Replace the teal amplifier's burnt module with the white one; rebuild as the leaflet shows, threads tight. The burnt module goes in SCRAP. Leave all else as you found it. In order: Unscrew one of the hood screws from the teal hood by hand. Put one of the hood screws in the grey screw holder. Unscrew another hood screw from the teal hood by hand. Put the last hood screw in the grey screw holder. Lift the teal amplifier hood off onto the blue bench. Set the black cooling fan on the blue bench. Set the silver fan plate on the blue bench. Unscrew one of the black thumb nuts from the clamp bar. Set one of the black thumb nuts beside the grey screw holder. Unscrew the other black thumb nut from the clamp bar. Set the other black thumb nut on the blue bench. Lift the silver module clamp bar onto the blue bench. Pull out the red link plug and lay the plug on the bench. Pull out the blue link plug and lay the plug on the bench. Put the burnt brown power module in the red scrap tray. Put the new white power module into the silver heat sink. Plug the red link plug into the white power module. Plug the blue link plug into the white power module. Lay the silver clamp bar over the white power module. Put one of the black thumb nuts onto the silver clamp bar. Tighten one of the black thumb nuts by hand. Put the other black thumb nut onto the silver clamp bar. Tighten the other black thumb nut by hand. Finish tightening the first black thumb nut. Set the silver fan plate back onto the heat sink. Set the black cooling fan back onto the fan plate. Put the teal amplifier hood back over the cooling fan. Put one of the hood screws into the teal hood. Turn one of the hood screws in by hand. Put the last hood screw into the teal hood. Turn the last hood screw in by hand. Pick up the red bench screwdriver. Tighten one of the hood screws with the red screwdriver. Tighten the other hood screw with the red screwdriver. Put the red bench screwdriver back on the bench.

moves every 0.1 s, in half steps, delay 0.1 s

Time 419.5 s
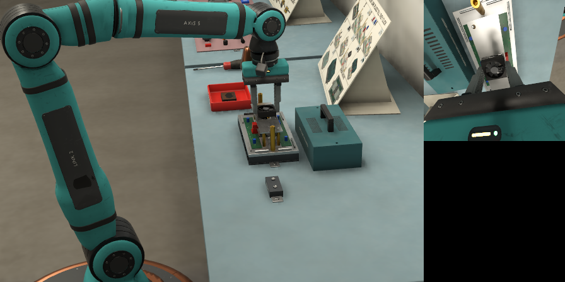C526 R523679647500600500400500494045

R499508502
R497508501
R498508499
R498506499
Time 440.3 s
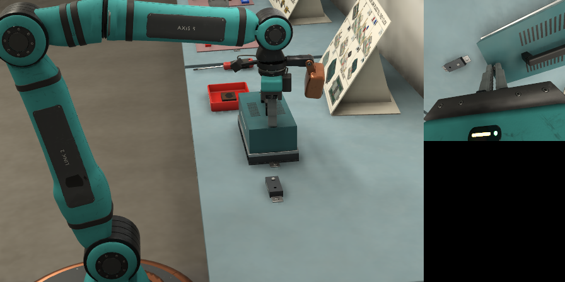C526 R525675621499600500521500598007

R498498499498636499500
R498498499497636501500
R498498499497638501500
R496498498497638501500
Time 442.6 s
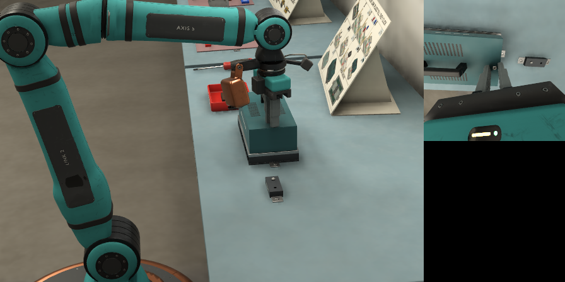C526 R525675621500600500535500406017

R496498498502422501500
R496498498502384501500
R496498498500368500500
R498498499500364500500
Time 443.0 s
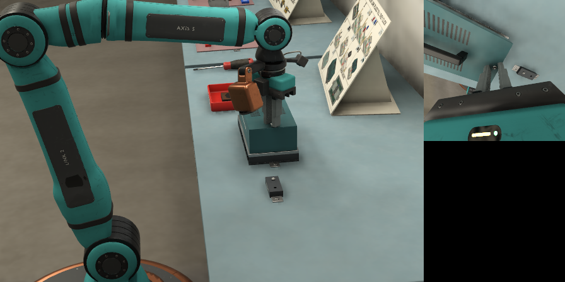C526 R525675621499600500573501432017

R498498499500362500500
R498498499500362500500
R498496499501362498500
R497496501501364498500
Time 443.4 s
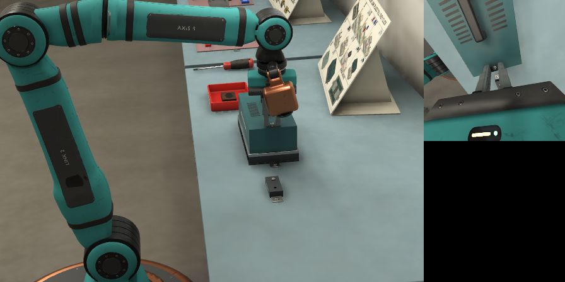C526 R525675621499600500600501508017

R497498501501364498500
R497498501500364500500
R498498499502362501500
R498498499502362501500
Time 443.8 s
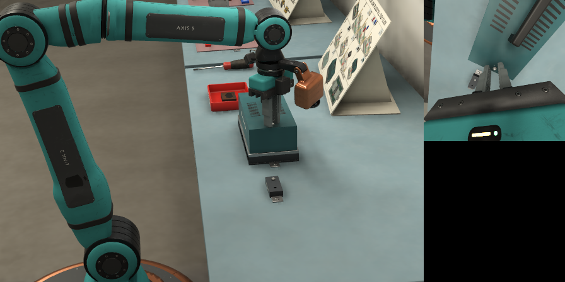C526 R525675621499600500562501578017

R498498499502362501500
R498498499501362498500
R498498499501362498500
R498498499503362499500
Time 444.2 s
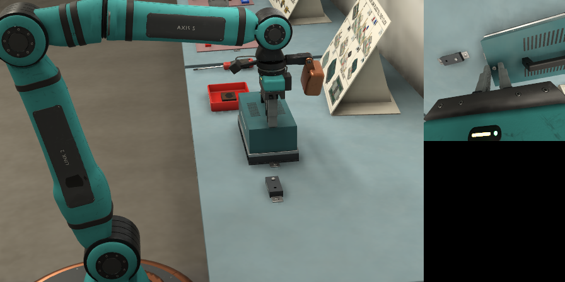C526 R525675621500600500484500599017

R498498499502364501500
R500498500502364501500
R498498499500364500500
R498498499500362500500
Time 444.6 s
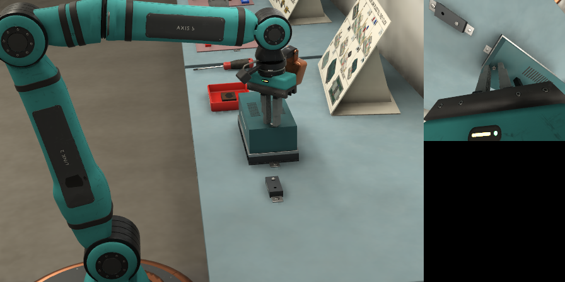C526 R525675621500600500417500556017

R498498499500362500500
R498498499502362501500
R500498500502362501500
R498498499500362500500
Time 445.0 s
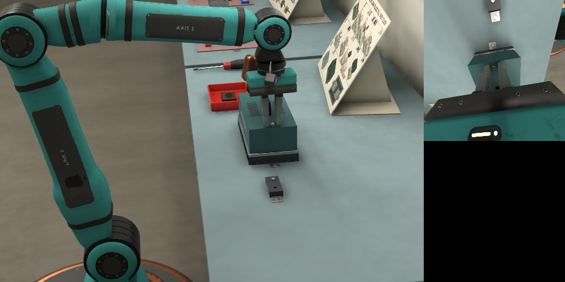C526 R525675621500600500403500477017

R498498499500362500500
R498498499500364500500
R498498499499364502500
R500498500500396500500
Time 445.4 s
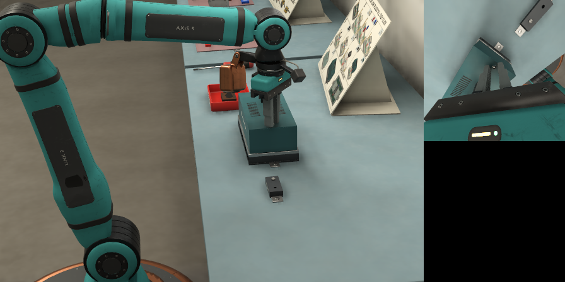C526 R525675621500600500451500413017

R498498499500440500500
R498498499500480500500
hold
hold
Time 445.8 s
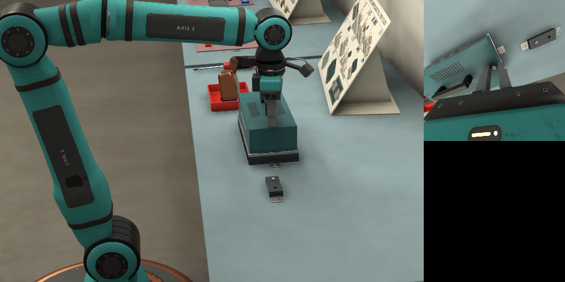C526 R525675621500600500486500401017

R497498501500500500483
hold
hold
hold
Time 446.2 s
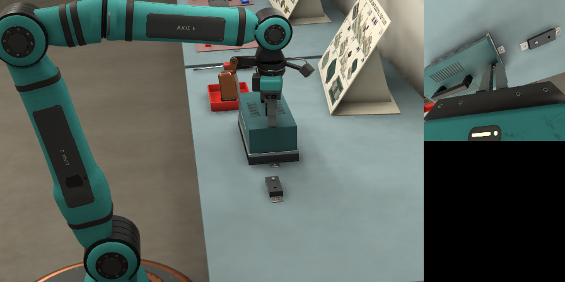C526 R525675621499600500486500401008

R498498499500502500500
R498498499500534500500
R498498499500578500500
R498498499500618500500
R498498499498634499500
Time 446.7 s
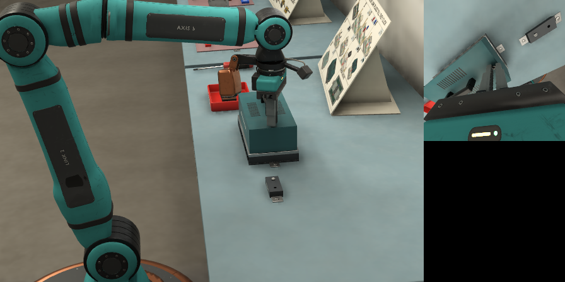C526 R525675621499600500461500408008

R498498499498636499500
R498498499498636499500
R498498499500636500500
R498498499501638498500
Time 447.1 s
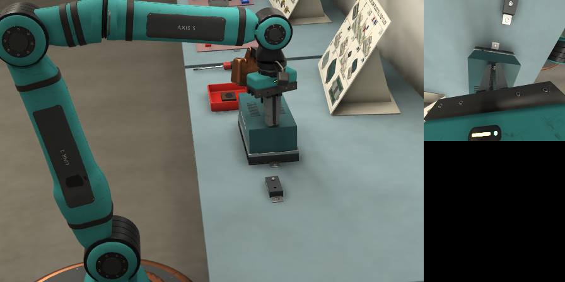C526 R525675621499600499406499466008

R496498498501638498500
R496498498499638497500
R496498498498638499500
R496498498498638499500
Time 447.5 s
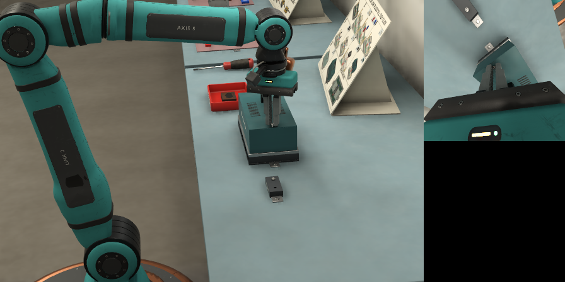C526 R525675621500600500411500546008

R496498498500638500500
R496498500500638500500
R496498500500636500500
R496498500497636501500
